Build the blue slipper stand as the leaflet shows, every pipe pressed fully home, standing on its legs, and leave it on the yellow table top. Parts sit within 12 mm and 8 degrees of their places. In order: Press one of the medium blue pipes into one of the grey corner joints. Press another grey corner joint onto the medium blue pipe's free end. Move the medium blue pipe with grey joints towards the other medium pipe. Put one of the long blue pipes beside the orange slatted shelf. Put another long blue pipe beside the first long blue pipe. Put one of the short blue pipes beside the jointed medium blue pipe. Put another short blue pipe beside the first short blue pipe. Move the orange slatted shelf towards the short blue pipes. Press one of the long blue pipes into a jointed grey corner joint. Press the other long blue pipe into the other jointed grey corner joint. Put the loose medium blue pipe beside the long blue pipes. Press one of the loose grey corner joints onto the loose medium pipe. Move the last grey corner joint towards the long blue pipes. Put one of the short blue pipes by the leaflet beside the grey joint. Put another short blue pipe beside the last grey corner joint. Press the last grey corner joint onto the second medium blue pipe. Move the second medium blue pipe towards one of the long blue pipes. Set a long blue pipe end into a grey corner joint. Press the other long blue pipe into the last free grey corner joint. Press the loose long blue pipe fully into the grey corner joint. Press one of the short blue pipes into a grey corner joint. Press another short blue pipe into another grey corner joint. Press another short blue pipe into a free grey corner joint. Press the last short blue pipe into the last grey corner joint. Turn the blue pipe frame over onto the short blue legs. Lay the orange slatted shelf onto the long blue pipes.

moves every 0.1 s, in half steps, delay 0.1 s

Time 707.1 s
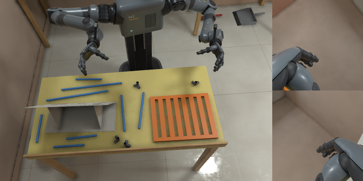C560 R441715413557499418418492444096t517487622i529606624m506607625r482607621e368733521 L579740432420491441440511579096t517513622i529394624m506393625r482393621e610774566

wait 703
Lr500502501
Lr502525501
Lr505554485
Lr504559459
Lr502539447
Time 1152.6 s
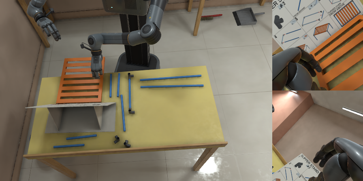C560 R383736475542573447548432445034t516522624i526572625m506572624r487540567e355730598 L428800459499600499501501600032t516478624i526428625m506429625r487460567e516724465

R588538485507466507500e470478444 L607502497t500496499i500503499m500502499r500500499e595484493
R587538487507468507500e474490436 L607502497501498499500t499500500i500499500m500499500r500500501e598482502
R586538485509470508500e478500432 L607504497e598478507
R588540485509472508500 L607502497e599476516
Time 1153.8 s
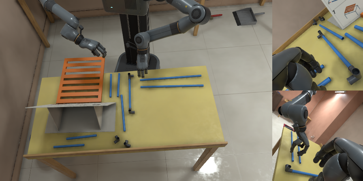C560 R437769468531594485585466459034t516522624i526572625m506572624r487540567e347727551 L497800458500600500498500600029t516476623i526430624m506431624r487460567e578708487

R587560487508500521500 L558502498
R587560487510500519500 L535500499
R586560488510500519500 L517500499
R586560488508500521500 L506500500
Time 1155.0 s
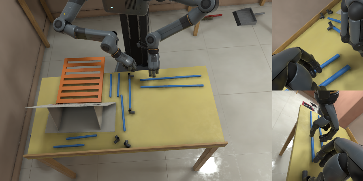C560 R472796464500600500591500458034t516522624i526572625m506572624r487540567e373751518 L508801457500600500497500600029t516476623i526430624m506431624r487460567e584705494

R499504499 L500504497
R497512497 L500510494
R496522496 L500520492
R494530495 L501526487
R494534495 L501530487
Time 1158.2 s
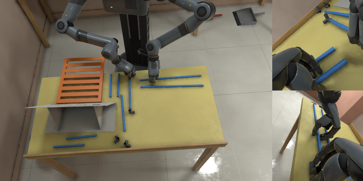C560 R471810463500600500591500458022t516528624i525566625m506567624r487540567e374755521 L508813455500600500497500600023t516474624i525434624m506435624r487460567e580712489

Rt500505500i499494500m500495500 Lt501493499i500504500m500504500
Rt500505500i499494500m500495500 Lt501493499i500504500m500504500
R500500500t500505500i499494500m500495500 Li500504500m500504500
Rt500501500i499493500m500495500 Li500504500m500504500
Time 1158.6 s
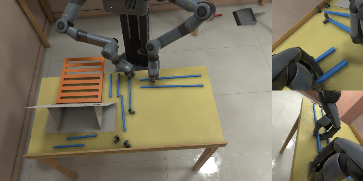C560 R471810463500600500591500458011t516533624i525559625m506561625r487540567e374755521 L508814454500600500497500600012t517468623i525439624m506440624r487460567e580712489

Rt501506498i500497499m500498499 Lt500496500i500504500m500505500
Rt502514495i500495497m500496497r500500497 Lt500501500i500505500m500499500
Rt503522492i499493496m500494496 Lt500498500i500501500m500501500
Ri499491496m500492496r500500497 Lt501491497i500503498m500504498r500500498
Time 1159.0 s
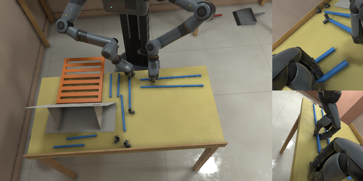C560 R471810463500600500591500458008t517535623i524558625m506561624r487540564e374755521 L508813454500600500497500600011t516469624i524442625m506441625r487460567e580712489

Ri499490496m500491496r500500497 Lt502483495i500506497m500508497r500500497
Rr500500497 Lt503479493i499508497m500509496
Rr500500497 Lr500500497
Rr500500497 Li499509497r500500497
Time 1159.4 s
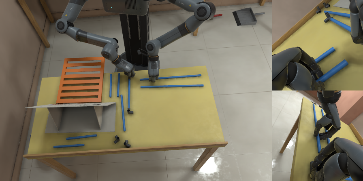C560 R471810463500600500591500458007t517535623i524557624m506561624r487540561e374755521 L508814454500600500497500600007t517466623i524443624m506443624r487460564e580712489

Lr500500497
Ri499491497r500501497 Lr500500497
Rt501514495i499493497m500493497r500501499
Rt500505499i500498499m500498499r500500501 Lr500500497
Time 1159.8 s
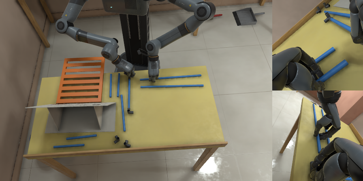C560 R471810463500600500591500458007t517535623i524557624m506561624r487541558e374755521 L508814454500600500497500600007t517467623i524443624m506443624r487460560e580712489

R500500500t500499500i500501500m500501500
Rt500499500i500501500m500501500
R498500496t500498500i500501500m500502500 Lr500499499
Rt500498500i500502500m500502500
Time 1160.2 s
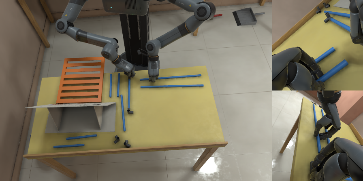C560 R471810463500600500591500458012t516533623i525559625m506563624r487541559e374755521 L508814454500600500497500600007t517466623i524443624m506443624r487459558e580712489

Rt500495500i501507500m500505500r500500501
R500500500m500505500r500499504 Lr500499499
Rt500505500i500496500m500496500r500500507
Rt501506500i500496500m500496500r500500506
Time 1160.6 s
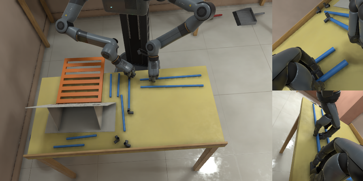C560 R471810462500600500591500458019t516530624i525564625m506567624r487540563e374755521 L508814454500600500497500600007t517466623i524443624m506443624r487458557e580712489

Ri500495500m500495500
Rt500503500i499495500
Rt500499500m500499500
Rt500501500i500499500
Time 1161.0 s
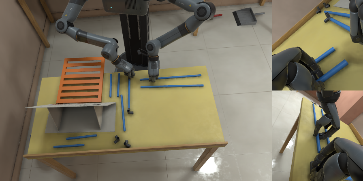C560 R471810462500600500591500458011t517533624i524558625m506563625r487540567e374755521 L508814454500600500497500600007t517466623i524443624m506443624r487458557e580712489

Rt501509497i500498498m500496498r500500499
Rt502516495i500495498m500494498r500500497
Rt502513496i500495498
Rt501513496i500494498m500493498r500500497
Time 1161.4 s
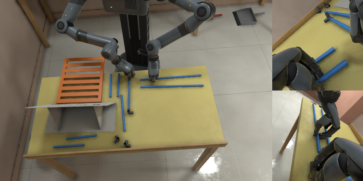C560 R471810462500600500591500458008t517536623i525558625m506563625r487540564e374755521 L508814454500600500497500600007t517466623i524443624m506443624r487458557e580712489

Rm500492497r500500497
Rr500500497
Rr500500497
Rt501507498i500497499m500496499r500500499
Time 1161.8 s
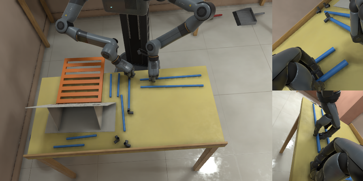C560 R471810462500600500591500458008t517536623i524558624m506562625r487540560e374755521 L508814454500600500497500600007t517467623i524443624m506443624r487458557e580712489

Rt500501500i500501500m500500501r500500502
Rt500499500m500501500
Rt500498500i500501500m500502500
Rt500498500i500502500m500502499
Rt500498500i500503500m500503500
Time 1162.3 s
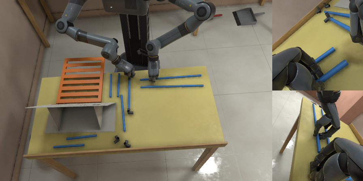C560 R471810462500600500591500458012t517533624i525560625m506564625r487540563e374755521 L508814454500600500497500600007t517467623i524443624m506443624r487458557e580712489

Rt500494500i501506500m500505500r500500502
Rm500503500r500500503
Ri500504500m500500499
Rm500498500r500500502
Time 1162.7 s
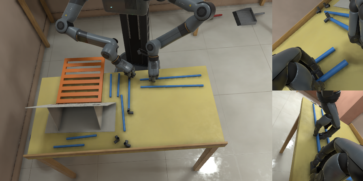C560 R471810462500600500591500458022t516528624i525565624m506568625r487540565e374755521 L508814454500600500497500600007t517466623i524443624m506443624r487458557e580712489

R500500497
R500500494
R500500494
hold
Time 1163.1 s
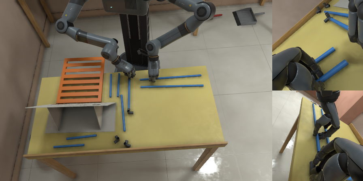C560 R471810462500600500591500458023t516528624i525566625m506566625r487540566e374755520 L508814454500600500497500600007t517467623i524443624m506443624r487458557e580712489

R500500497
Rt500503500i500498500m500496500
Rt500505500i500496500m500494500
R500500500i500496500m500494500
Rt500505500i500495500m500494500
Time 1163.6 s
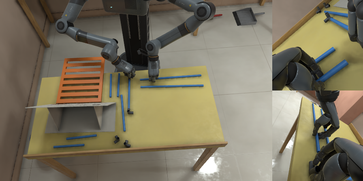C560 R470810461500600500591500458016t517531624i525564625m506562625r487540566e374755520 L508814454500600500497500600007t517466623i524443624m506443624r487458557e580712489

Rt500504500i500495500m500494500
Rt500499500i500495500m500499499
Rt501504498i500499499m500497498
Rt502513496i500496498m500495497r500500498
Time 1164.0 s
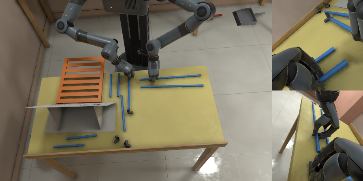C560 R471810461500600500591500458012t516531624i525560625m506559625r487540566e374755520 L508814454500600500497500600007t517466623i524443624m506443624r487458557e580712489

Rt502519494i500494498m500492497r500500497
Rt501514496i500494498m500493497
Rr500500497
Rr500500497
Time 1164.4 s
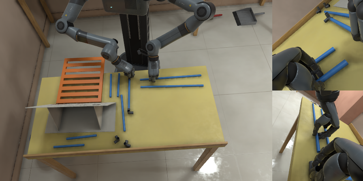C560 R470810461500600500591500458009t517534623i525560625m506558625r487540563e374755520 L508814454500600500497500600007t517466623i524443624m506443624r487458557e580712489

hold
Rt501513496r500500497
Rt501514496i499493498
Rm500492497r500501497
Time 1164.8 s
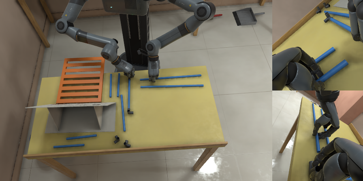C560 R470810461500600500591500458009t517534623i525560624m506558625r487541559e374755520 L508814454500600500497500600007t517466623i524443624m506443624r487458557e580712489

Rt501515495 L501496499
Rr500501498 L501488499
Ri499492497m500492496r500501499 L500472500
Rt502516494r500501499 L497460503
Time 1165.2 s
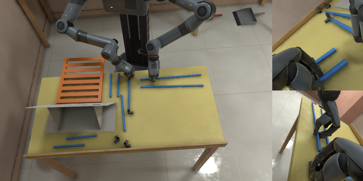C560 R471810461500600500591500458008t517535623i525560625m506558625r487542557e374755520 L508811454500600500497500600007t517466623i524443624m506443624r487458557e581710490

L491462510500500497500
L483474519500500494500
Rt502517494m500491496 L473496524500502492500
Ri499491497 L468516527501502490500e465524458
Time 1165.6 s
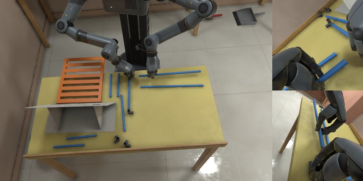C560 R471810461500600500591500458008t517535623i525560624m506558625r486542556e374755520 L505805458503600500498500600007t517466623i524443624m506443624r487458557e580710489

L472528523500500492500
Rt502518494 L478530515500500494500
L488522508
L493512502
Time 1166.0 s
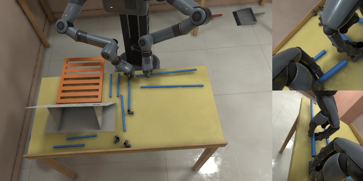C560 R470810461500600500591500458008t517535623i525560624m506558625r486542556e374755520 L500811461508600500498500600007t517466623i524443624m506443624r487458557e574715482

L497506500
hold
hold
hold
R500502500 L499498501500502494500
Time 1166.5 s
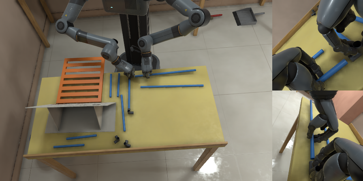C560 R470810461500600500591500458008t517535623i525560624m506558625r486542556e374755520 L500812461507600500498500600007t517466623i524443624m506443624r487458557e573716482

R500504500 L494494500499502489500
L489490501501502484500
L487488499500504482500
L487490499500504482500
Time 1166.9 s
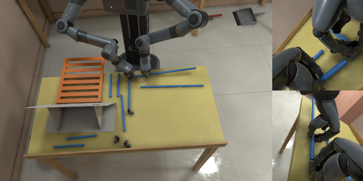C560 R471810461500600499591499458008t517535623i525560624m506558625r486542556e375755520 L499810461518598500500500600007t517466623i524443624m506443624r487458557e568717478

L490494499501502487500
L493496499
L494498500500500497500
L494500500
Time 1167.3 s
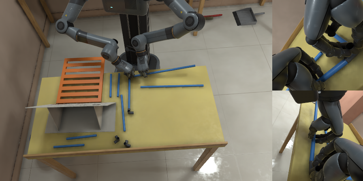C560 R471810461500600499591499458008t517535623i525560624m506558625r486542556e375755520 L497809461524597500501500600007t517466623i524443624m506443624r487458557e565717476

hold
L497498500
Le497494497
L500496500500500503500
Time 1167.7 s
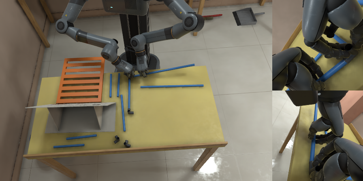C560 R471810461500600500591499458008t517535623i525560624m506558625r486542556e375755520 L497809461524597499501500600007t517466623i524443624m506443624r487458557e564717475

L500500500500500506500
L503506500499500513500
L503514500501500520500
L501514501501500520500
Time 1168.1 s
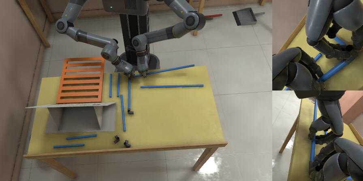C560 R471810461500600499591499458008t517535623i525560624m506558625r486542556e375755520 L497810461515599500501500600007t517466623i524443624m506443624r487458557e568717478

L497512500501500514500
L493508499500500508500
L491504498499500507500
L497506500499500513500
